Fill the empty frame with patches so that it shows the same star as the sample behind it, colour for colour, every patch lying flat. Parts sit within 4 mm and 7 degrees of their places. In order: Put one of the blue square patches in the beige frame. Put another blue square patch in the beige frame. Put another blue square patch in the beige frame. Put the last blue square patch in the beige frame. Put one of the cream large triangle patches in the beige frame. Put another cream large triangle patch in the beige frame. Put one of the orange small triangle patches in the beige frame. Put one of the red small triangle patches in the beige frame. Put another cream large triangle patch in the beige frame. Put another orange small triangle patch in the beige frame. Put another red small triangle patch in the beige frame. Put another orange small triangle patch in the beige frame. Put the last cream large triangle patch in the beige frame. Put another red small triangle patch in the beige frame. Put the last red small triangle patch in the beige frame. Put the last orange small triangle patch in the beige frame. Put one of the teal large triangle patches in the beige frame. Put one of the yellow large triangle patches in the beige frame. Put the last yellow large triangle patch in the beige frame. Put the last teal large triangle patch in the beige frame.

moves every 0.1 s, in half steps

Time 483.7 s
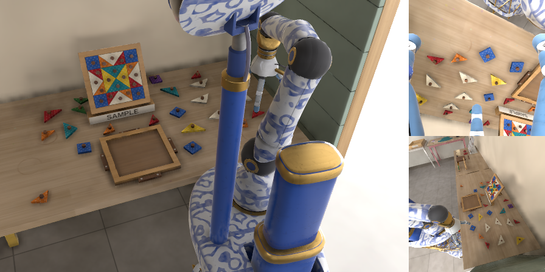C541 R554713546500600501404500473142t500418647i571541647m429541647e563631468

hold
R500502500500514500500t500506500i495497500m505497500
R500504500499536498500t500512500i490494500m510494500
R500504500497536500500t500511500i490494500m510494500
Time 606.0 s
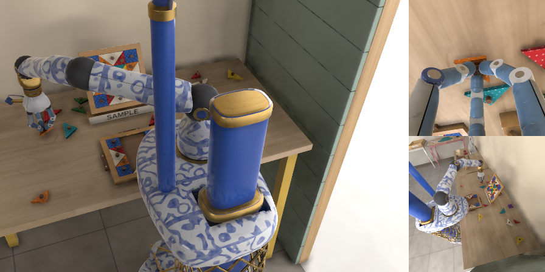C541 R361762556500600500544500590008t500489646i511506646m489507646e421673508

R548460491500496500500
R582474483500494500500
R609490479500494500500
R619498476499494498500e534426455
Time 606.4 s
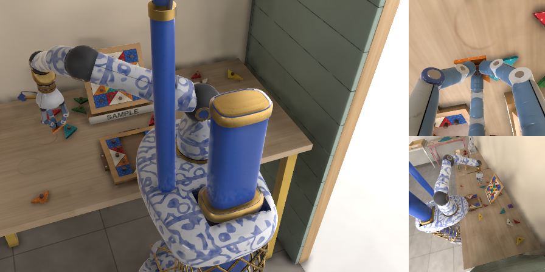C541 R374756554499600500541500591008t500489646i511506646m489507646e426657498

R622498476500492497500e535434464
R622498476500492497500e540436473
R623498478500492497500e540440483
R623500478500492497500e541442492
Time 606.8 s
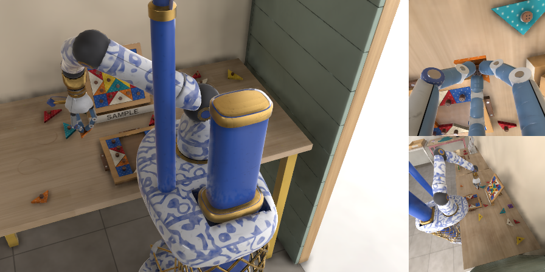C541 R400756549498600500536500593008t500489646i511506646m489507646e434643492

R620500477500492497500e543444500
R620498477500492497500e545448506
R617498480499494498500e544452512
R592500483499496498500e535464514
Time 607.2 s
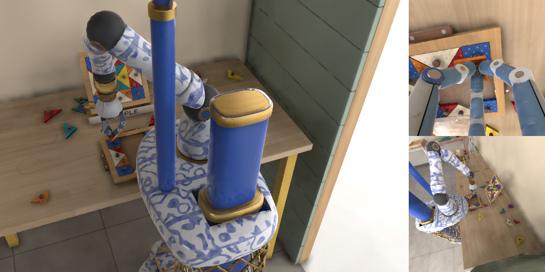C541 R429756543498600500531500595008t500489646i511506646m489507646e444630494

R562500489500496497500
R531500494
hold
hold
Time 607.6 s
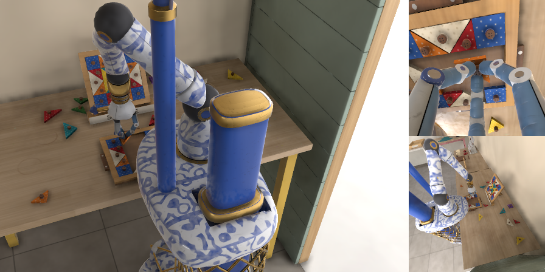C541 R437756541499600500529500596008t500489646i511506646m489507646e448627495

hold
Ri487494493m512491492 B500497500
B498487500
B496474500
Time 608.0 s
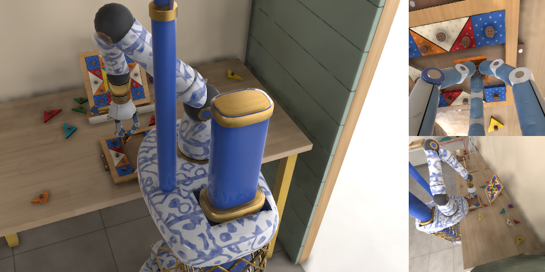C541 R439757542500600500529500596008t500489646i511506646m489506646e450628496

B494464500
B493460500
B494462499
B495469499
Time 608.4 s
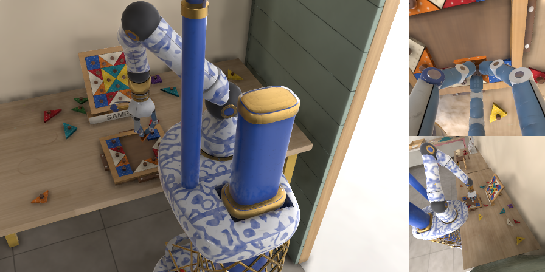C541 R456756546500600500529500596008t500489646i510506646m489506646e465628500

B497481500
hold
hold
hold
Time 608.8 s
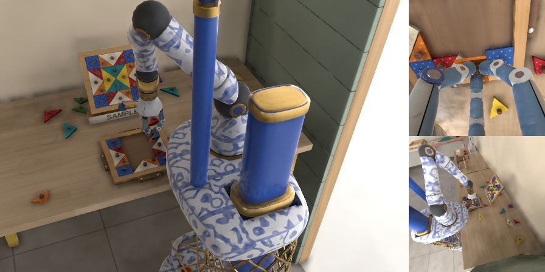C541 R460756547500600500529500596008t500489646i510506646m489506646e470627501

hold
hold
hold
R500502500m513492492
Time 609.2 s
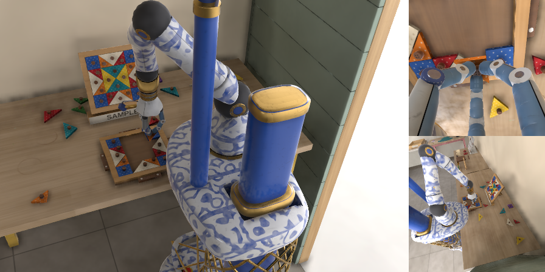C541 R460756547500600500529500596008t500489646i510506646m489506646e470628501

R500506500
R500510500
R502510499
R502510499
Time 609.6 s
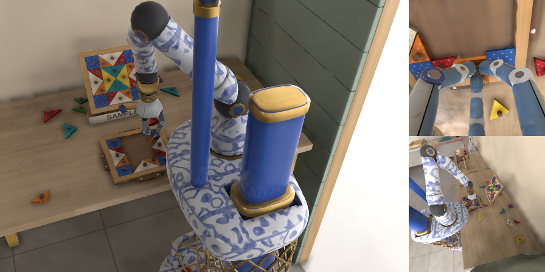C541 R460758547500600500529500596008t500489646i510506646m489506646e469629502

R500512500
R501512502499500498500
R500510500
R500510500
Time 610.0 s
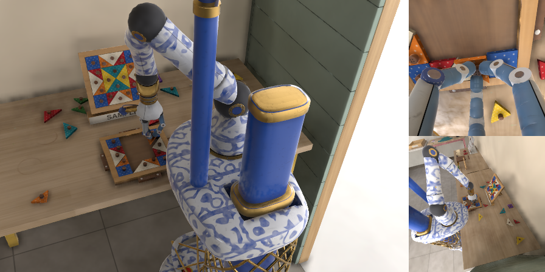C541 R460761547501600500529500596008t500489646i510506646m489506646e467630503

R500510500
R502512499500498500500
R502512499
R501510502
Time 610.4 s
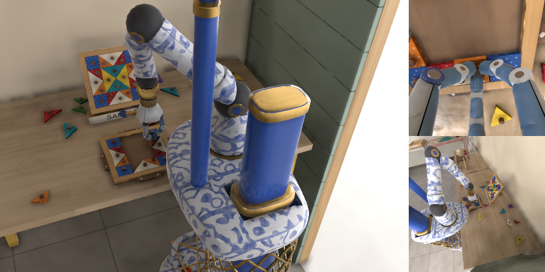C541 R460763547501600500528500596008t500489646i510506646m489506646e465632504

R500510500
R500510500
R501510502
R504506505
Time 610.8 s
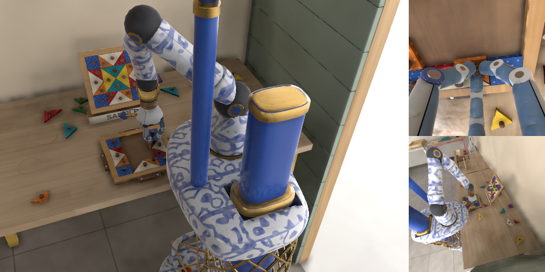C541 R460766547501600500528500596008t500489646i510506646m489506646e464633506

R505502506
R508500507
R506500505
R504498505
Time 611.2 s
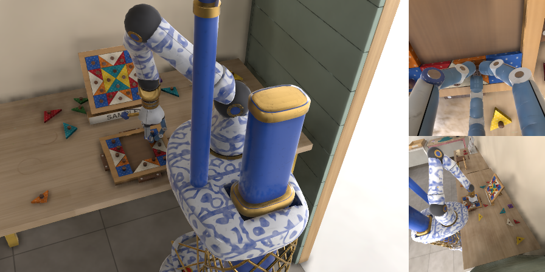C541 R462766548501600500528500596008t500489646i510506646m489506646e464633508

Ri488494493m514493492
hold
Rt500509495i489494494m513494493
R500502500t500504498i495497497m506497497
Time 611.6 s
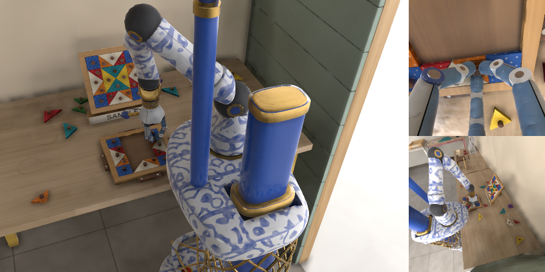C541 R462766548501600500528500596008t500489646i511506646m489506646e464633508

Rt500499500i500501500m499500500
R500502500t500499500i501501500
Rt500499500i501501500m499501500
Rt500498500i502501500m498501500
Rt500496500i503502500m497502500
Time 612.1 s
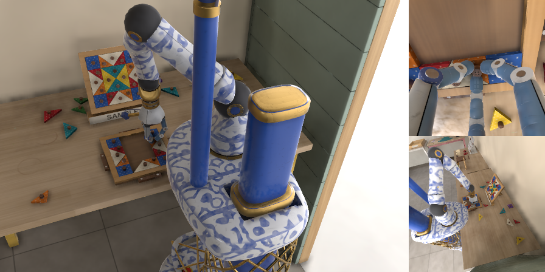C541 R462766548501600500528500596013t500487647i512507646m487507647e464633508

R501498502t500489500i508505500m492505500
R501494502t500491500m493504500
R500478500m495503500
R500458500
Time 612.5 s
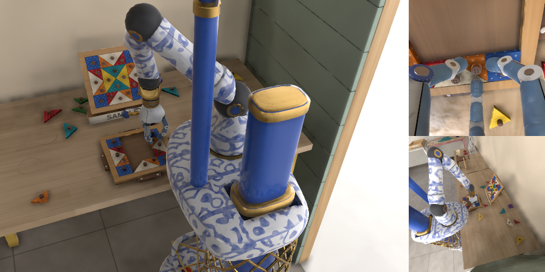C541 R462764549501600500528500596030t500477647i520511646m480511647e465632507

R508456517
R519468538500498500500
R529482568500496500500e500500540
R541494594500494500500e491512564
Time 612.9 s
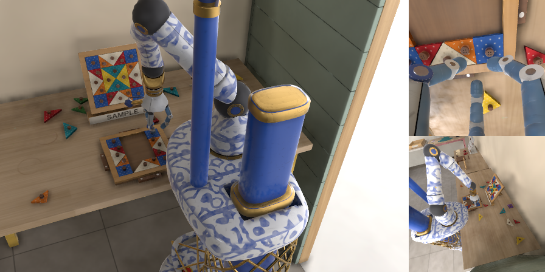C541 R466757557500600500527500596031t500476647i520512646m479512647e469628509

R547500610500494500500e492520583
R551500614500494500500e496522588
R552500613501494502500e500524587
R551500612501494502500
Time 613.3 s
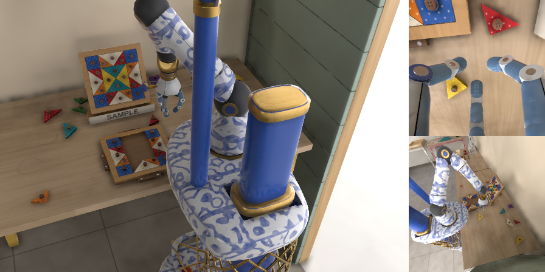C541 R477757580500600499522501597031t500476647i520512646m479512647e468633528

R551500612501494502500
R549500613501494502500
R552500613503494500500
R551500612503494500500e520542577
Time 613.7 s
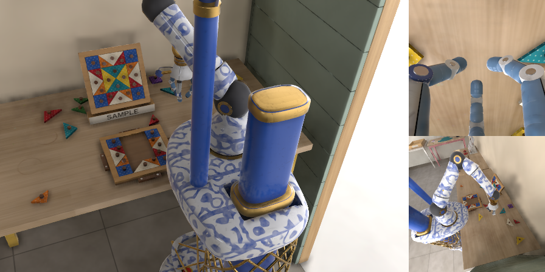C541 R488757605500600499518501598031t500476647i520512646m479512647e471640547

R549500613501494502500e525546576
R549500613501494502500e533548578
R552504613504494502500e540550577
R551510612504494502500
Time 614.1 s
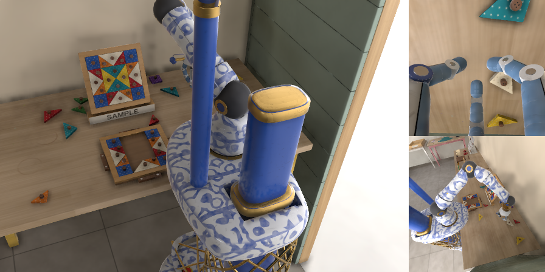C541 R500757629500600499513501599031t500476647i520512646m479512647e478651564

R541518592
R528522564503498500500
R514516535503498500500
hold
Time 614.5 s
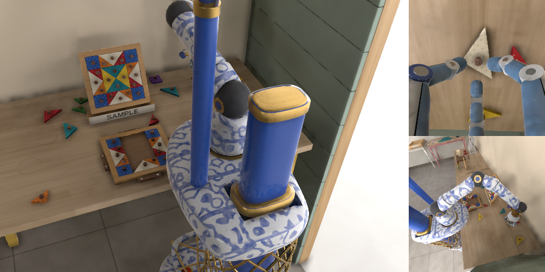C541 R507761643500600499511501599031t500476647i520512646m479512647e486661575

hold
hold
hold
hold
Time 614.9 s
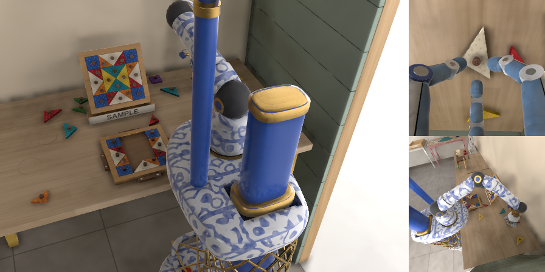C541 R507761644500600500510500599031t500476647i520512646m479512647e486661575

R500518500t500504500i498499500m503498500
R499536498t500505500i497498500m504498500
R499534498t500505500m504498500
R499520498t500505500i497498500m505498500
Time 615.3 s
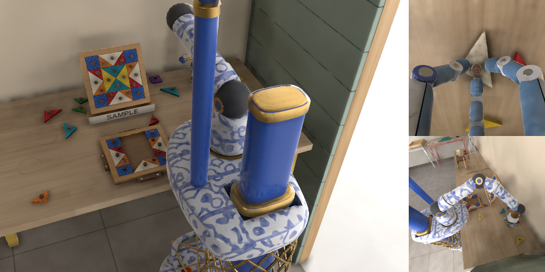C541 R506766644500600500510500599024t500481647i518510646m482510647e486664576

R500508500t500505500i497498500m504498500
Rt500505500i496498500m504498500
Rt500505500m504497500
Rt500505500i496498500m504497500
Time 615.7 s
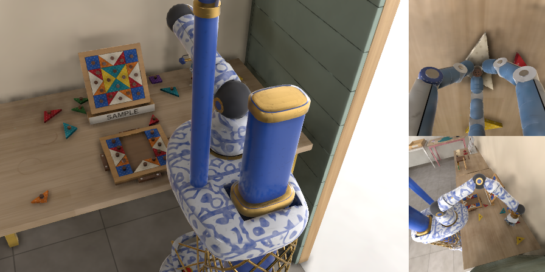C541 R506768644500600500510500599013t500488647i514508646m487507647e486664576

R500500500t500505500i496498500m505497500
Ri496498500m503499500
R500492500t500503498i497498498m505498497
R500482500t500507496i492495495m510495494
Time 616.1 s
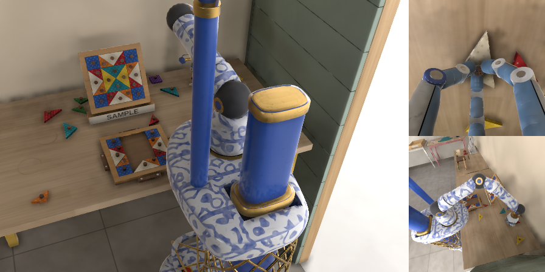C541 R506766644500600500510500599010t500490647i513508647m489507647e486664576

R500472500t500511494i487492492m514492491
R499462496
R492458479m513492492e485468476
R482458456500502500500i487493492e473456460
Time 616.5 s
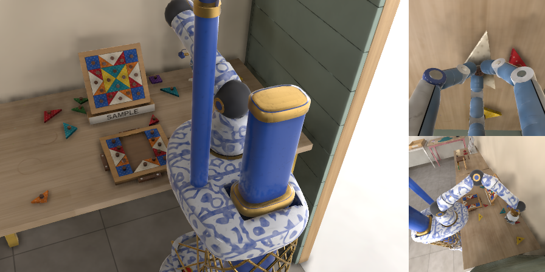C541 R505759641499600501510499599008t500491646i513507646m490506646e485659573

R468474424500504500500e464446445
R460490400498506501500e460444433
R456498388497506500500
R455498386497506500500
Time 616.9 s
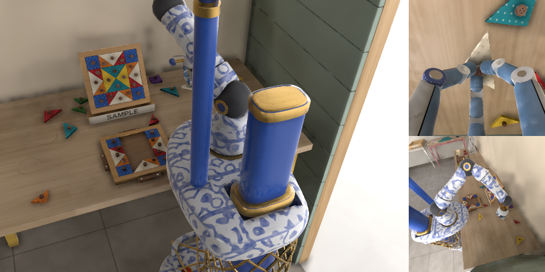C541 R498756623499600501514499599008t500491646i512507646m490506646e477647559

R456498388497506500500
R456500388497506500500
R452500389499504498500
R450498390499506498500e479466418
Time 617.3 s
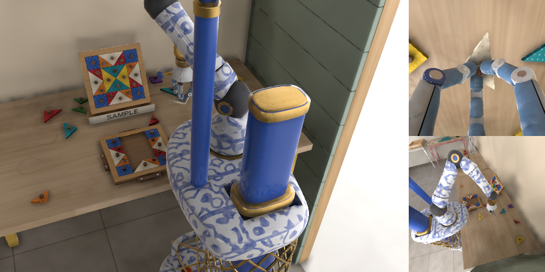C541 R486756596498600501519499598008t500491646i512507646m490506646e473636543

R446498391497506500500e482472419
R439500396497506500500e487476420
R434500402498506501500e489482418
R429500405498506501500
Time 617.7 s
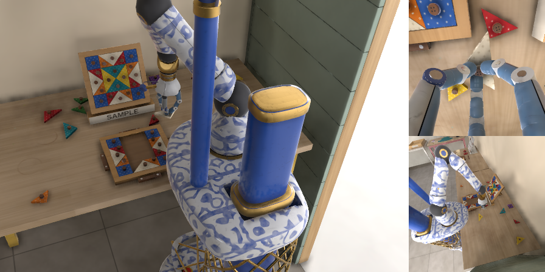C541 R472756574498600501524500597008t500491646i512507646m490506646e469631525

R421500411497506500500
R415500419499506498500
R409504428500504500500
R408510437498504501500e478522437
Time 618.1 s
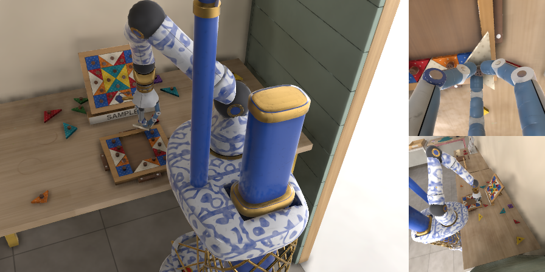C541 R455757559498600501527500596008t500491646i512507646m490506646e466631508

R425518453498504501500e474528455
R448520471500504503500e478524477
R474514489e488512494
R492504499e498504501
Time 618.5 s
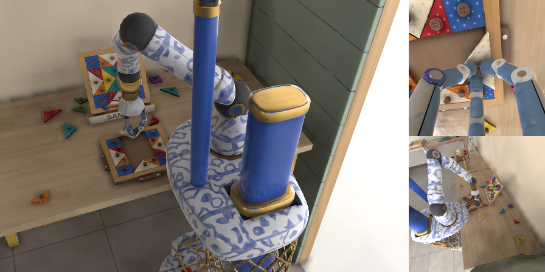C541 R443760552497600501529500596008t500491646i512507646m490506646e462636501

Re502498503
hold
hold
hold
R502500499
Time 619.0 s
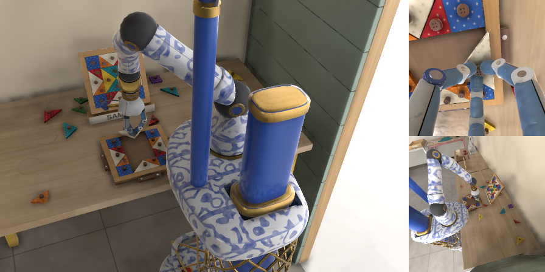C541 R443760552497600501529500596008t500491646i512507646m490506646e462636502

R503500500
hold
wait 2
R499502498t500510494i488493493m513494492
R500506497499500498500
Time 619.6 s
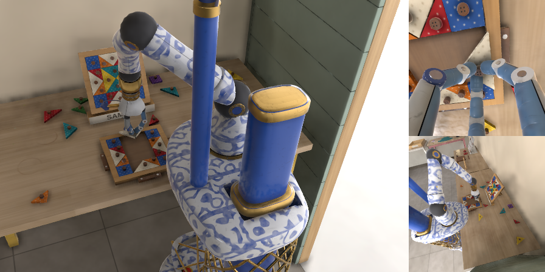C541 R443760552497600501529500596008t500491646i512507646m490506646e462636502

R500510497
R502510499
R502510499
R500512497
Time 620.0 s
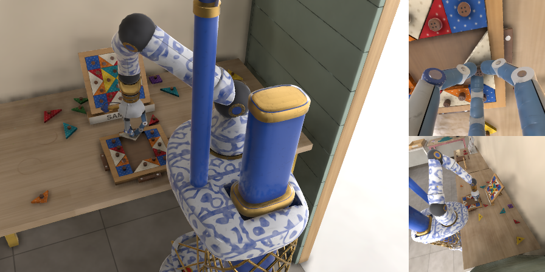C541 R444763552498600500529501596008t500491646i513507646m490506646e461637502

R499512498
R500510500
R501510502
R501508502
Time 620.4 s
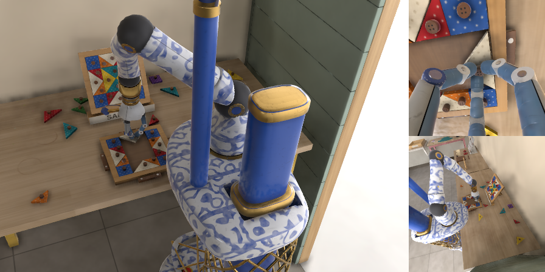C541 R443765552498600500529501596008t500491646i513507646m490506646e459639503

R500504503
hold
R498500501
hold
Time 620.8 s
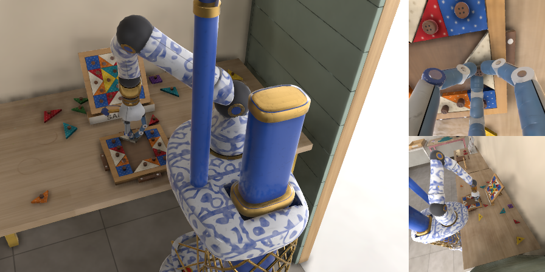C541 R443766552498600500529501596008t500491646i512507646m490506646e459639504

hold
R500502500t500507496i489494494m511495494
Rt500503499i496498498m504498498
R501502502t500499500i501500500m499500500
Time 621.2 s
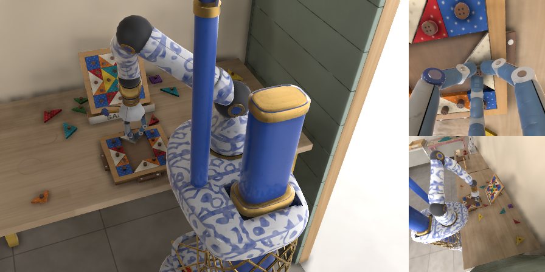C541 R443766552498600500529501596008t500490646i512507646m490506646e459639504

Rt500499500i501501500m499501500
Rt500499500i502501500m499501500
R500500500t500498500i502501500m498502500
R500496500t500494500i504503500m496503500
R500490500t500487499i508505500m490506500
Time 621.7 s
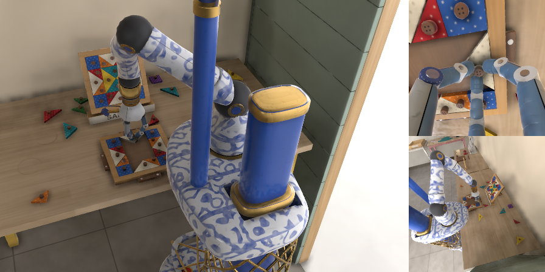C541 R443766552498600500529501596015t500486646i516509646m487508646e459639504

R500472500t500490500i506504500m492505500
R502456503500496500500i503502500m495503500
R512458519500486500500i500500501
R522470539499472498500
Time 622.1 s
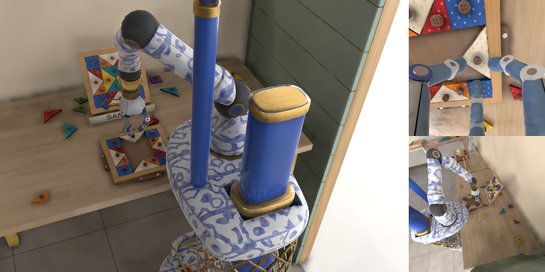C541 R444759553497600500525501597032t500477646i521512646m479512646e463634503

R536486565500452497500
R548496584502436499500e508496574
R553508595500428500500e507504587
R553516590500430500500e508510591
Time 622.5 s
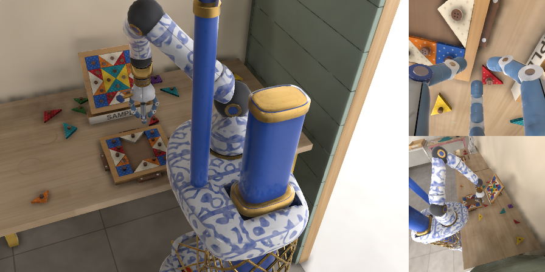C541 R454757570499600500482500598031t500476646i520512647m479512646e465633518

R543520570500446500500
R528518547502464499500
R512512523502482499500
hold
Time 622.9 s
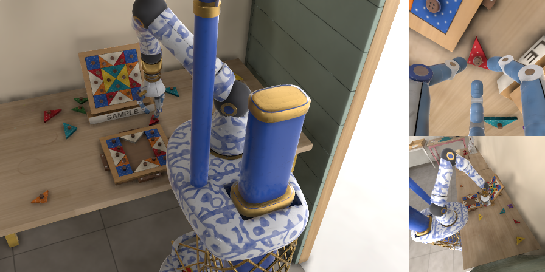C541 R461761581500600500454500589031t500476646i520512647m479512646e466636530

hold
hold
hold
R500518500t500502500i497498499m501499500
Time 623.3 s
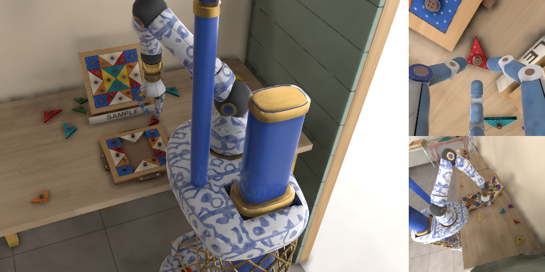C541 R461761581500600500454500589031t500476646i520512647m479512646e466636530

R502536499t500505500i495497499m503498500
R500532500i495497500
R500520500t500505500m503498500
R499508498501500502500t500505500i496498500m504498500
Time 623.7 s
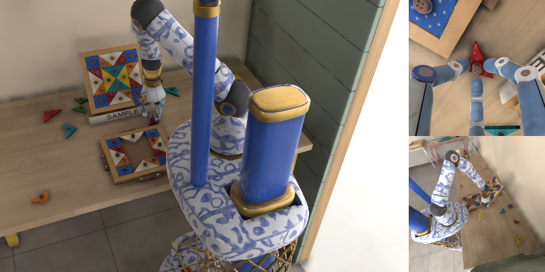C541 R461767581500600500454500589023t500481646i516510646m482510646e464639533

R500502500t500505500i496497500
Rt500505500i496497500m504498500
Rt500505500i496497500m504498500
Rt500505500i495497500m504498500
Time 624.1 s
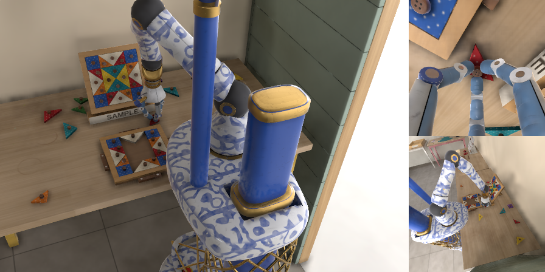C541 R461768581500600500454500589012t500488647i512506647m486508646e465639534

Rt500503500i495497500m504498500
R500492500t500503498i495497497m504497498
R500482500t500507495i490495493m509494494
R500472500i490495493m510494494
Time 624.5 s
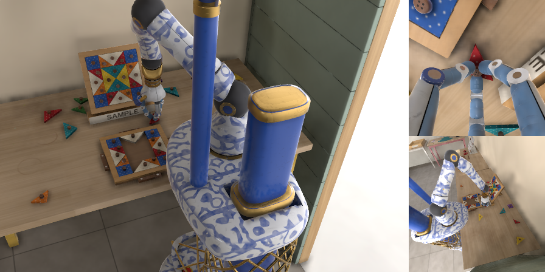C541 R461766581500600500454500589009t500489646i510505647m487507647e465638533

R500464497
R499464488500502500500m509496495
R495468476500506500500t500507497
R486476445500514500500m510495495e503480448
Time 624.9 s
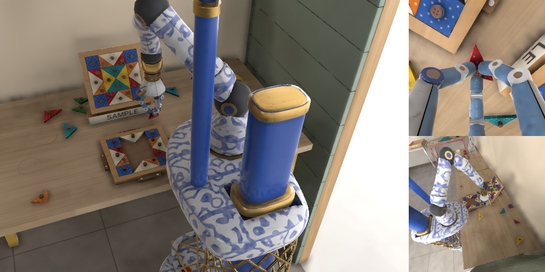C541 R460759578499600501456499590008t500489646i510505646m487507646e468633528

R479486416499520498500i490495494m510494494e500480430
R475496396500524500500e502484426
R474506395498524501500t500508496i489494494m511494494e503488430
R481514417498520501500t500509495i488494493m512494493
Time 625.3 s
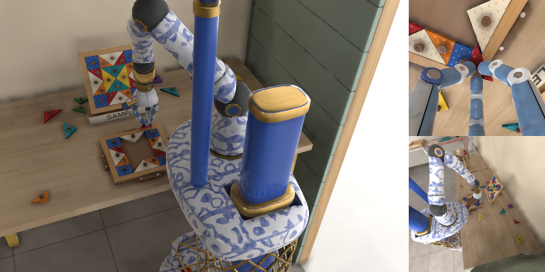C541 R455757561499600501469499595008t500489646i510505646m487507646e468629512

R486518445499514498500i488493493m513493493
R494512472
R498504491498502501500
hold
